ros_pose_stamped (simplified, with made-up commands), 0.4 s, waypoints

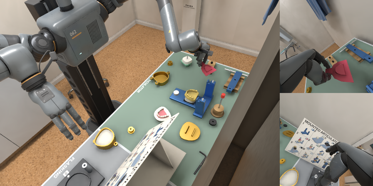R 468 -379 309, -1 0 -100, 98 -17 -1, 96, tips 17 -13 122, 29 106 123, 6 107 125, -18 107 121. L 643 240 141, 1 4 -100, -2 -100 -4, 3, tips 15 -32 123, 25 -60 125, 6 -44 70, -13 -40 62. Base. Camera 889 -471 766, -47 47 -75, 80 59 -14
right_pose: {position: {x: 0.4682, y: -0.3786, z: 0.3094}, orientation: {x: -0.766, y: -0.643, z: 0.002, w: 0.003}}
right_gripper: {position: 0.0960}
right_thumb: {thumb_x: 0.0169, thumb_y: -0.0127, thumb_z: 0.1219}
right_index: {index_x: 0.0291, index_y: 0.1060, index_z: 0.1235}
right_middle: {middle_x: 0.0056, middle_y: 0.1070, middle_z: 0.1246}
right_ring: {ring_x: -0.0180, ring_y: 0.1068, ring_z: 0.1211}
left_pose: {position: {x: 0.6429, y: 0.2405, z: 0.1411}, orientation: {x: -1.000, y: 0.009, z: -0.007, w: 0.018}}
left_gripper: {position: 0.0031}
left_thumb: {thumb_x: 0.0150, thumb_y: -0.0323, thumb_z: 0.1232}
left_index: {index_x: 0.0246, index_y: -0.0596, index_z: 0.1246}
left_middle: {middle_x: 0.0056, middle_y: -0.0442, middle_z: 0.0698}
left_ring: {ring_x: -0.0132, ring_y: -0.0403, ring_z: 0.0618}
base: {forward: 0.0000, left: 0.0000, turn_left: 0.000}

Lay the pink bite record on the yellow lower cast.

right_pose: {position: {x: 0.4688, y: -0.3791, z: 0.3090}, orientation: {x: -0.766, y: -0.643, z: 0.002, w: 0.003}}
right_thumb: {thumb_x: 0.0168, thumb_y: -0.0127, thumb_z: 0.1219}
left_pose: {position: {x: 0.6280, y: 0.1458, z: 0.1685}, orientation: {x: -0.997, y: -0.077, z: -0.005, w: 0.022}}
left_gripper: {position: 0.0000}
left_thumb: {thumb_x: 0.0189, thumb_y: -0.0478, thumb_z: 0.1186}
left_index: {index_x: 0.0237, index_y: -0.0444, index_z: 0.1189}
left_middle: {middle_x: 0.0056, middle_y: -0.0443, middle_z: 0.0664}
left_ring: {ring_x: -0.0132, ring_y: -0.0413, ring_z: 0.0578}
base: {forward: 0.0002, left: 0.0000, turn_left: 0.000}
